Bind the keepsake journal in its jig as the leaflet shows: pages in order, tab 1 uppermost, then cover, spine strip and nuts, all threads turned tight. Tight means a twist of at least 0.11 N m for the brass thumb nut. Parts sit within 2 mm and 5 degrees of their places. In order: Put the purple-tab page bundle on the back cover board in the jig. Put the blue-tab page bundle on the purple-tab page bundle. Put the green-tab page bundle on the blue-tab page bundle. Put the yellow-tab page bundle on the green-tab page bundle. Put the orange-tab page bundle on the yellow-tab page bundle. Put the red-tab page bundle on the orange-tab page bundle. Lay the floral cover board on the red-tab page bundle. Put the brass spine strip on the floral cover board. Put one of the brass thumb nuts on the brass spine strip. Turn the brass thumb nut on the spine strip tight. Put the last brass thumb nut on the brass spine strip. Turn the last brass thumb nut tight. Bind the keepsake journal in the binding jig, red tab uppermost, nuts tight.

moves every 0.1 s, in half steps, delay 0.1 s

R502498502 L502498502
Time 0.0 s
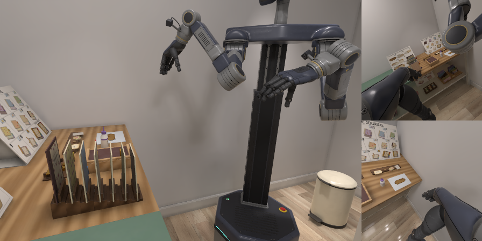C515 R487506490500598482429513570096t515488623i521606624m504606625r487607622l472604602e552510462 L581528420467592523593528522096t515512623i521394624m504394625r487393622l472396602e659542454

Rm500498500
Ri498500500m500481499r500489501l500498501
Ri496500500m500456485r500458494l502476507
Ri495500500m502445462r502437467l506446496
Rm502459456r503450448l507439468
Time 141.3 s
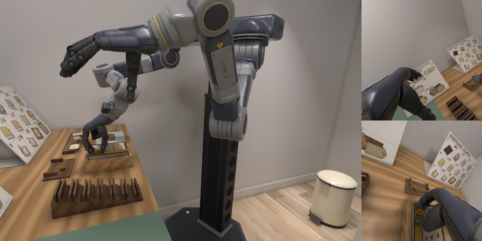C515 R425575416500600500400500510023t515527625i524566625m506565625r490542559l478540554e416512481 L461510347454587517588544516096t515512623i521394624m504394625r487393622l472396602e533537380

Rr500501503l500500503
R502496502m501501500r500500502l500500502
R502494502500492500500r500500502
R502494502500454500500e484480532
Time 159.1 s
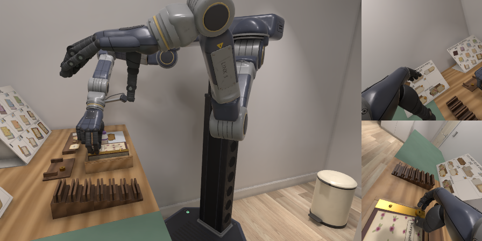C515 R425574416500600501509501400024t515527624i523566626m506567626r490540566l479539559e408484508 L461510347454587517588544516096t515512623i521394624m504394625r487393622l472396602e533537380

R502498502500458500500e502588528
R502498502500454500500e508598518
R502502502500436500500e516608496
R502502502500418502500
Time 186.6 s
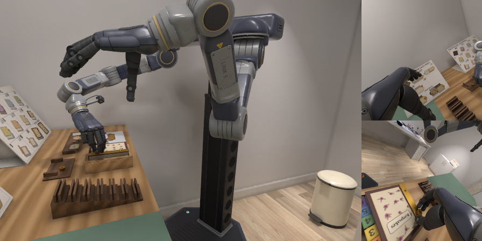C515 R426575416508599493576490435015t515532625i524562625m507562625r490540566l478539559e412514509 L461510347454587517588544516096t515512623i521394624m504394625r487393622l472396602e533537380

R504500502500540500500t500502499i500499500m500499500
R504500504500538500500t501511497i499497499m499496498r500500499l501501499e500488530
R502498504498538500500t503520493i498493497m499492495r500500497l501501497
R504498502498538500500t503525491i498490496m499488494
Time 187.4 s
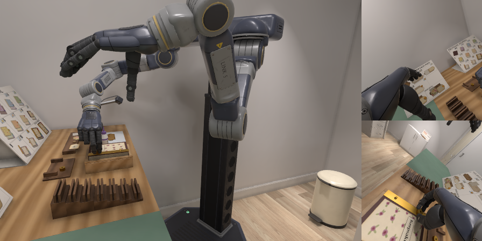C515 R426575417503600491527490404008t513536623i524558625m506560625r490540562l479540555e411506521 L461510347454587517588544516096t515512623i521394624m504394625r487393622l472396602e533537380

R504498500498538498500
R504498500498538498500t509521492m500487494r500501497l500501498
R504498500500536500500
R502496500500524500500e508536502
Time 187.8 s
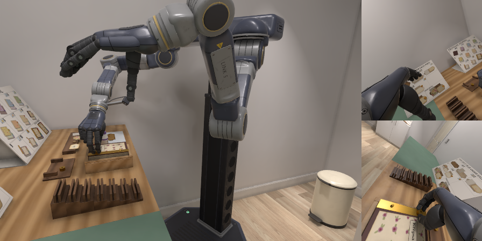C515 R426575417500599490500490401007t510536623i523557624m506561625r490540559l479540553e410502521 L461510347454587517588544516096t515512623i521394624m504394625r487393622l472396602e533537380

Rt512522492i499493498r500501498l500501498
hold
R502498500500502500500
Rt512522491i498493497m499486493r499502499
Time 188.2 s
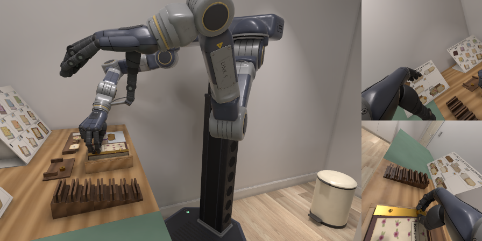C515 R426575417499599490489490401007t510536623i524556625m507561625r490541556l478541551e411507522 L461510347454587517588544516096t515512623i521394624m504394625r487393622l472396602e533537380

hold
Rt510517494i498494498m499489495r500501500
Rt503506499i499498500m500496499r500499500
Rt500499500i500501500m500501500
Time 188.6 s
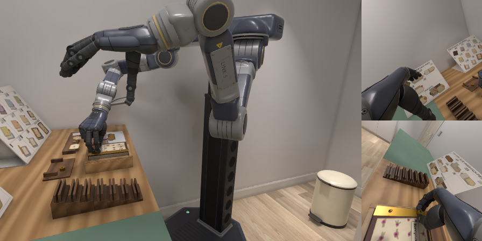C515 R426575417499599490489490401008t510536623i524556624m507561625r490543556l478542551e411507522 L461510347454587517588544516096t515512623i521394624m504394625r487393622l472396602e533537380

Rt500498500i500502500m500502500r500499500
Rt501497500i500504500m500503500
Rt501497500i500504500m500504500
Rt503494500i500507500m500504500r500500503l501498502
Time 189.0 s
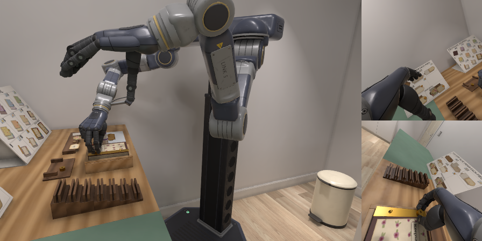C515 R426575417499599490489490401013t509533624i524559625m507563626r490542556l478542551e411507522 L461510347454587517588544516096t515512623i521394624m504394625r487393622l472396602e533537380

Rt504495500m500502499r500499504l501498505
Rr500499507l500499504
Rt503499501l500499503
R502498502500496500500r500500502l500500503
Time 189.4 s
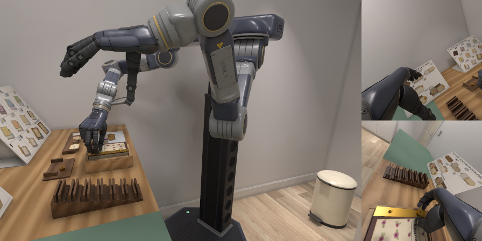C515 R426575417499599490489490401024t513527624i524565625m507567625r490541561l479540555e411507522 L461510347454587517588544516096t515512623i521394624m504394625r487393622l472396602e533537380

R502498502500482500500r500500502l500500503
R500498502500466500500r500500502l500501503e490456486
R498496500500458502500l501500502e494472486
R498496500500456502500r500500502
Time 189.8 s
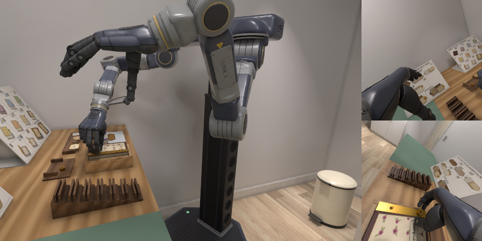C515 R426575417500600490498490400024t515527625i524566625m507567625r490540564l478539558e410501521 L461510347454587517588544516096t515512623i521394624m504394625r487393622l472396602e533537380

R500498500500454500500e508550500
R502498500500452500500
R502498502500444500500
R500500502500436500500
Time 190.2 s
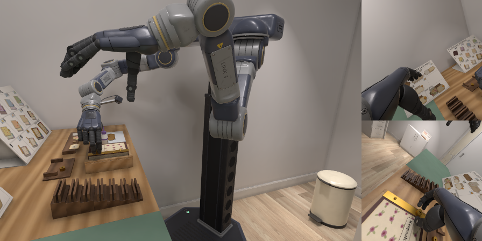C515 R426574417504600491536490407024t515527625i524566625m507567625r490540566l479539559e411508520 L461510347454587517588544516096t515512623i521394624m504394625r487393622l472396602e533538380

R500500500500432500500
R498500498500436500500
R500500498500460500500e499500452
R502502500
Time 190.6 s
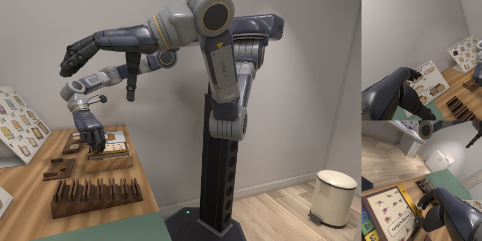C515 R425574416508599493575489435024t515527625i524566625m507567625r490540566l479539559e412515509 L461510347454587517588544516096t515512623i521394624m504394625r487393622l472396602e533537380

hold
R502500504
hold
hold
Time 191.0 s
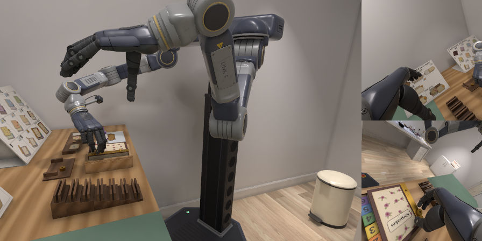C515 R425575416509599494579489439024t515527625i524566625m507567625r490540566l479539559e412514507 L461510347454587517588544516096t515512623i521394624m504394625r487393622l472396602e533537380

Rt500505500i500498501m500497501
Rt500506500i500497501m500496501
Rt500506499i500496500m500495500
Rt500506500i500494500m500494500
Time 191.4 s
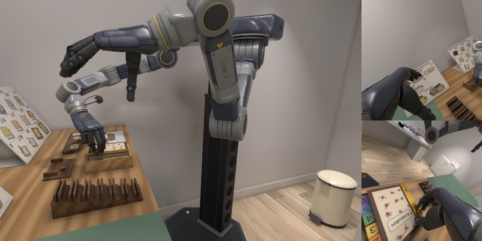C515 R425575416508599494579490439019t515531625i524564626m507565626r490540566l479539559e412514507 L461510347454587517588544516096t515512623i521394624m504394625r487393622l472396602e533537380

Rt500505500i500494500m500494500
Rt500499500i500494500m500497500
Rt500505498i499497499m499497498
Rt501515495i498494497m499493496r500500498l500500499
Rt502524491i498491496m499490495r500500497l500500497
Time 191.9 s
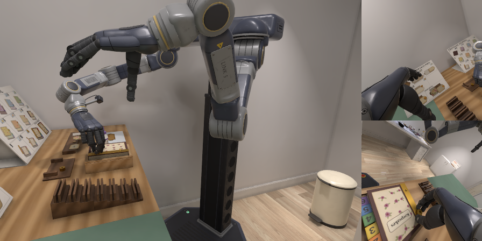C515 R425575416508599494579490439011t515533625i524558626m506560626r490540566l479539559e412514507 L461510347454587517588544516096t515512623i521394624m504394625r487393622l472396602e533537380

Rt503526490i498489496m500489495
R502498500500502500500i498488496r500500497l501500497
R504498502500516500500r500500497
R504498502500530500500l501501498
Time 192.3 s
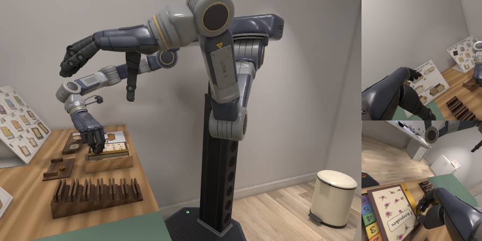C515 R425575416508599494578490438008t515536624i524559626m507559625r490540563l479539556e412514507 L461510347454587517588544516096t515512623i521394624m504394625r487393622l472396602e533537380

R504498504498536500500r500500497l500500498e500494534
R504498504498538500500
R502498502500540500500m498487494r500501497l500500498
R502498502500540500500
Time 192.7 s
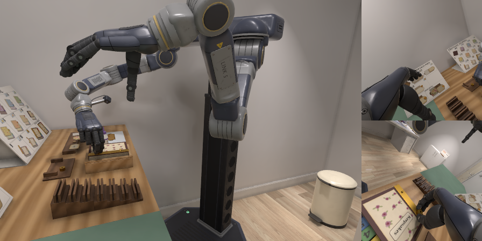C515 R426575417507599492563489423008t512536624i524557625m507560626r490540560l479540554e412513515 L461510347454587517588544516096t515512623i521394624m504394625r487393622l472396602e533537380

R502498500498538500500t509524491i498491496l500501498
R502496500500538500500t510523491r499501498
R502496500500538500500e490456506
R504498500500540500500
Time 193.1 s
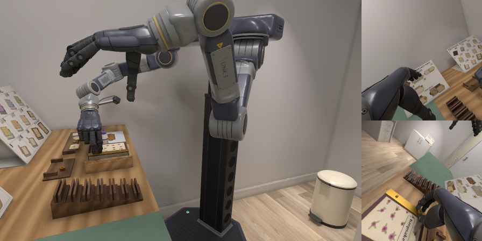C515 R426575417504599491535490407006t510537624i525557625m505560626r490541557l479541552e411509520 L461510347454587517588544516096t515512623i521394624m504394625r487393622l472396602e533537380

R504498500500540500500t512523491i497491496r500502499l500501499
R502498500500538500500m501485493e496478494
R502498500500538500500
R502498500498538500500
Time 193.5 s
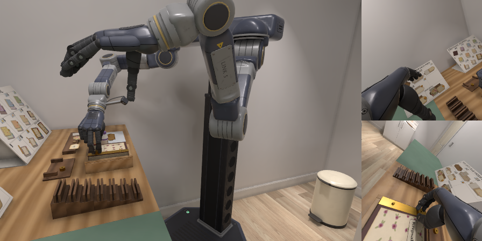C515 R426575417501600490507490401006t513537624i524555624m506561626r490543556l478542551e410500520 L461510347454587517588544516096t515512623i521394624m504394625r487393622l472396602e533537380

R500498500498526500500
hold
R498498500t504521491i498496499m498482491
hold
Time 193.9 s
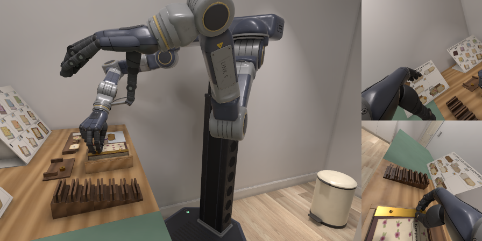C515 R427575417499599489489489401004t519538624i524553623m508562626r490543556l478542550e411507522 L461510347454587517588544516096t515512623i521394624m504394625r487393622l472396602e533537380

Rt495515494i498494498
Rt495510496i499495498m498488494
Rt497496502i500496499m499499500
Rt499492503i500498499m501504501
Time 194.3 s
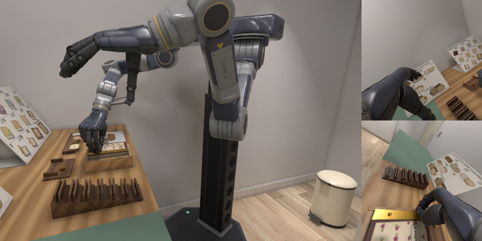C515 R426575415499599489489489401000t524549620i523555625m507557624r490543556l478542550e411507521 L461510346454587517588544516096t515512623i521394624m504394625r487393622l472396602e533537380

Rt499490503i500499499m501505501
Rt498491502i500500498m501505500
Rt498491502i500502499m500505500
Rt493486502i500507500m500507499r500498504l501498502
